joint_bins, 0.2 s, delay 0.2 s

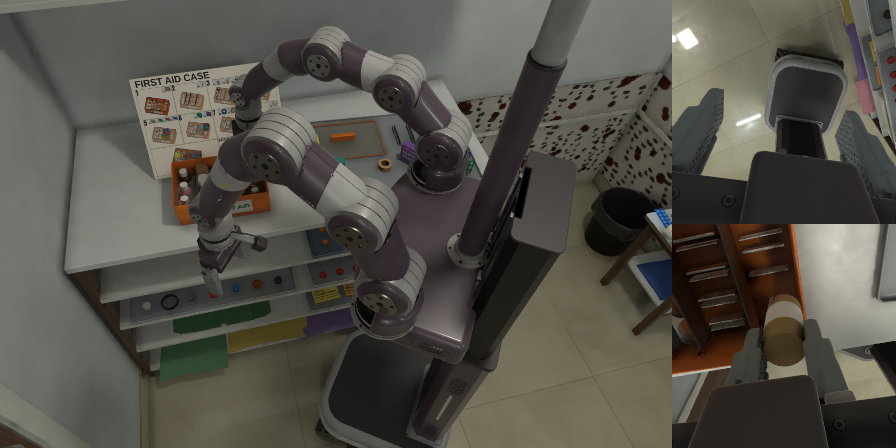R joints 2 47 22 65 0 46 54, 552 -205 163, 0 0 -100, -82 -57 0, 32. L joints -1 23 20 108 0 29 1, 418 179 213, 0 0 -100, 0 -100 0, 94. Torso joints 816. Base. Camera -4 648 1168, 21 -57 -80, -93 -37 2

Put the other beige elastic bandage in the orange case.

128 125 129 131 128 126 128 59 128 126 129 130 128 127 128 255 128 161 151 128
